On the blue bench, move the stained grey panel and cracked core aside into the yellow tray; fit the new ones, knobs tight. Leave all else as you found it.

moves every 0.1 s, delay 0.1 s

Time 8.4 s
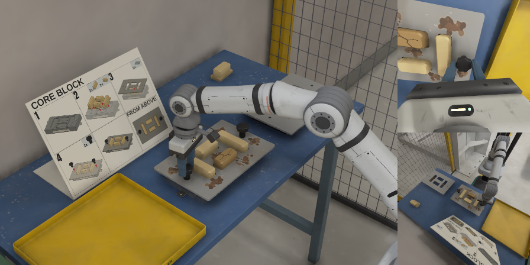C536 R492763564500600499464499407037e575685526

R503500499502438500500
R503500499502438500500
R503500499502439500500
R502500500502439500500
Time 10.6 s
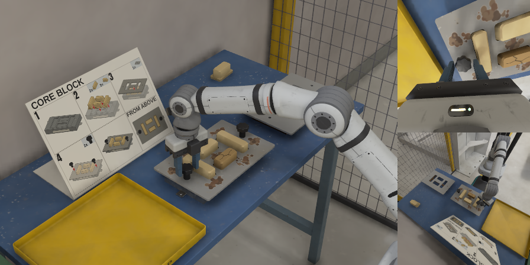C536 R492763564500600500585500553046e575685526

R500499500500560500500
R500500500500561500500
R500500500500561500500
R500500500499561500500
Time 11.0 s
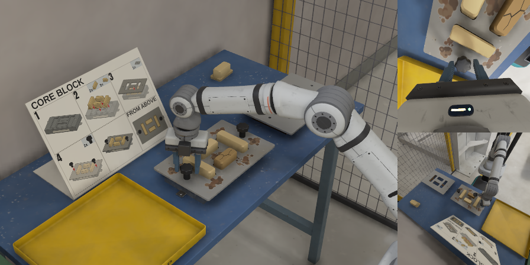C536 R492763564500600500596500473046e575685526

R500500499499561500500
R500500500500562500500
R500500500500561500500
R500500500500561500500
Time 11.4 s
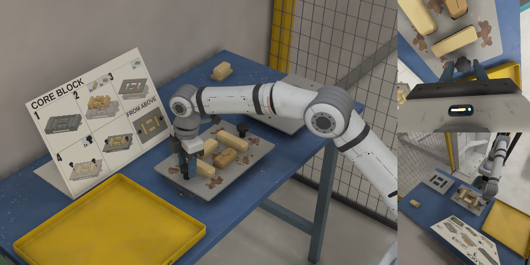C536 R492763564501600500538499408046e575685526

R501499500500561501500
R500499499500561501500
R500499500500561500500
R500500500499561500500
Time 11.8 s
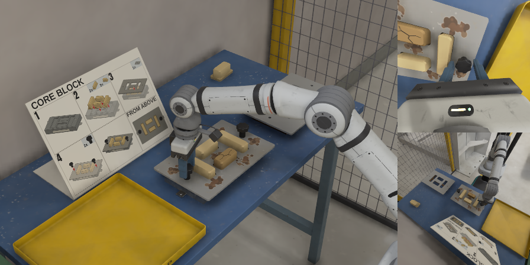C536 R492763563500600500452500412046e576685526

R500500500499561500500
R501499500500561501500
R500500500500561500500
R500500500500562500500
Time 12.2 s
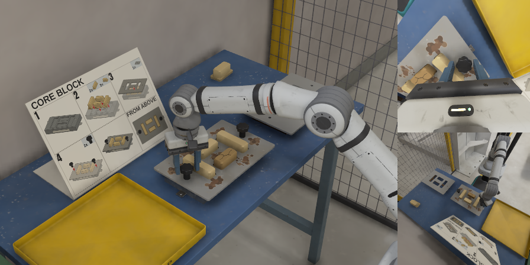C536 R492763564500600500402500483046e575685526

R500500500500562500500
R500500499500561501500
R500500499500561501500
R500500500500561501500
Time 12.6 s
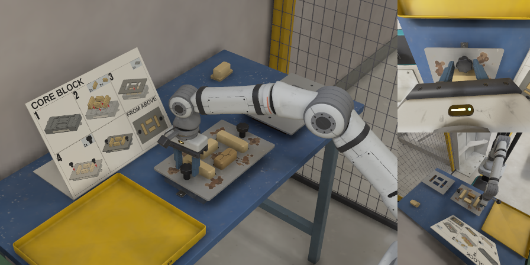C536 R492763563501600500425500567046e575685526

R500499500500561500500
R501499500499548500500
R500500500500524500500
hold
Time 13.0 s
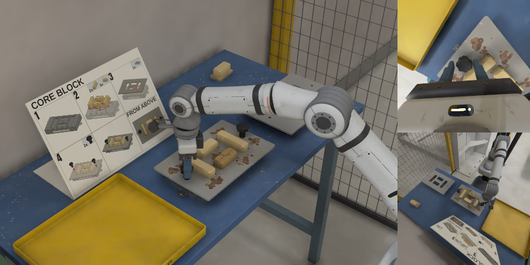C536 R492762563501600500492500600046e575685526

hold
hold
R501500500500500500460
R501500500500500500460
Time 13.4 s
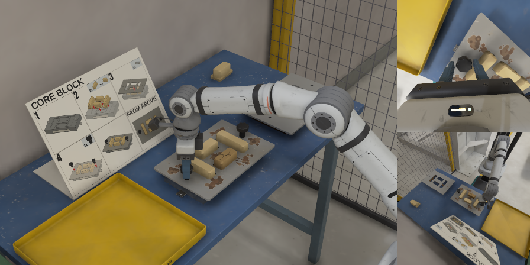C536 R492763563501600500504500600046e575685526

R500499500500500500460
R500499500500500500460
hold
hold
R500499499500486500500
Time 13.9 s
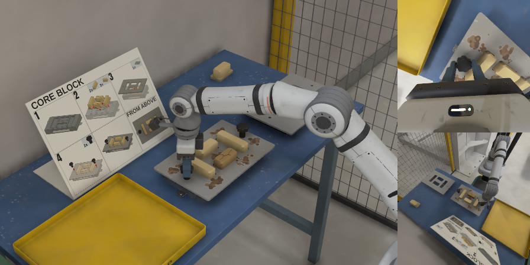C536 R492763564501600500504500600037e575685526

R500499499500462500500
R500499499500445500500
R500499498500439500500
R500499498500438500500
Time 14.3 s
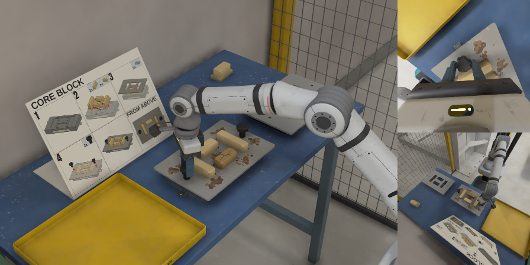C536 R492763564500600500460500591037e575685526

R500499498500438500500
R500499497500438499500
R501499497500438499500
R501499497501438499500
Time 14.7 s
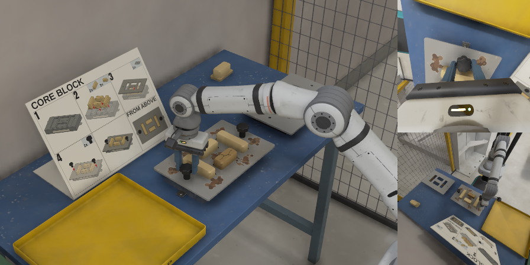C536 R492763564500600500403500526037e575685526

R501499497501438499500
R502499497501438499500
R502499497500438499500
R502499497501438499500
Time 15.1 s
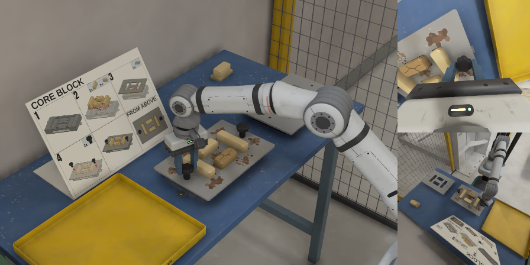C536 R492763564500600500420500440037e575685526

R503499498501438499500
R503499498501438499500
R503499498501438499500
R503499499501438499500
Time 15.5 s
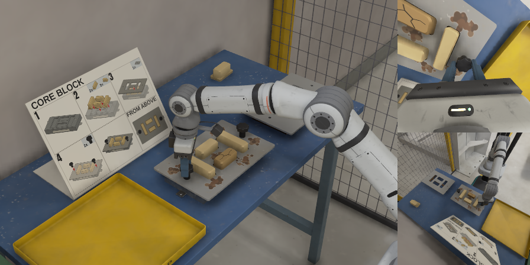C536 R492763564500600499497499400037e575685526

R503499499502438500500
R503499500502438500500
R503499500502438500500
R503499500502438500500
